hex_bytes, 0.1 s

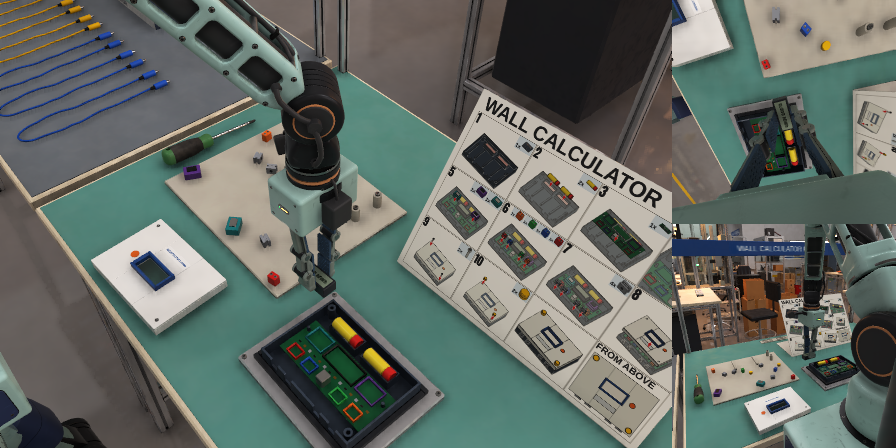R -29 684 557, 0 100 1, 72 0 69, 23. Base. Camera 790, 0 73 68, 100 0 0

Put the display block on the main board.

6EF7AD8207F27FF835E7B800800800
